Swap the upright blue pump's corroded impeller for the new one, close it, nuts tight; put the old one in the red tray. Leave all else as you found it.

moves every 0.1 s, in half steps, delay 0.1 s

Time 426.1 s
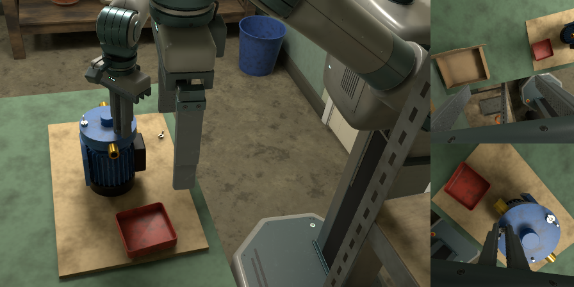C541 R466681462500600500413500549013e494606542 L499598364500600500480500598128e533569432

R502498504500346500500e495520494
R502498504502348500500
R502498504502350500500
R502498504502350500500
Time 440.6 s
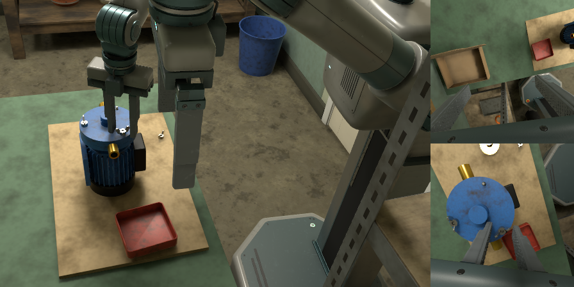C541 R466680462500600500597500477040e502586535 L499598364500600500480500598128e533569432

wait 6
R502500504
hold
hold
R503500506500452500500
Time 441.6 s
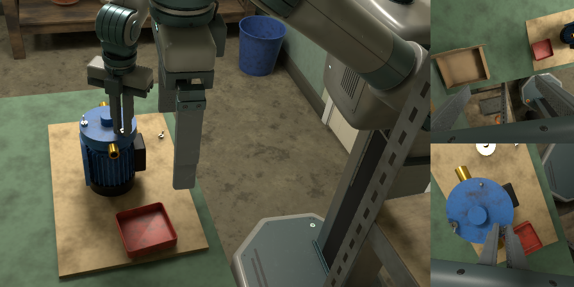C541 R466680462500600500597500474013e503585534 L499598364500600500480500598128e533569432

R503500506500406500500
R503498506500368500500
R502498504500356500500
R502498504500352500500
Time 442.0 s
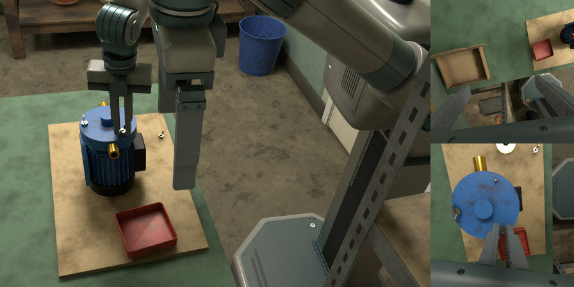C541 R466680462500600500599500513013e501588536 L499598364500600500480500598128e533569432

R502498504500350500500
R503498506500350500500
R503498506500350500500
R503498506500350500500e487536506
